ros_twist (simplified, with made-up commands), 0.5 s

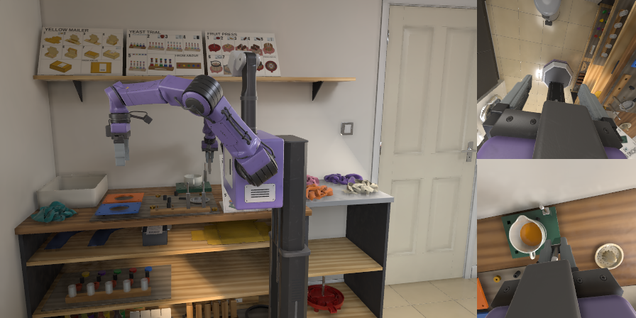R 129 -803 1033, 0 -34 -94, -100 -1 0, 18. L 499 98 1207, 0 0 -100, 0 -100 0, 94. Base. Camera 320 1323 1417, -17 -97 -17, -99 17 0

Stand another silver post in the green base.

right_twist: {linear: {x: 0.000, y: 0.000, z: 0.000}, angular: {x: 0.00, y: 0.00, z: 0.00}}
right_gripper: {position: 0.000}
left_twist: {linear: {x: 0.000, y: 0.000, z: 0.000}, angular: {x: 0.00, y: 0.00, z: 0.00}}
left_gripper: {position: 0.094}
cmd_vel: {linear: {x: 0.065, y: 0.000}, angular: {z: 0.001}}
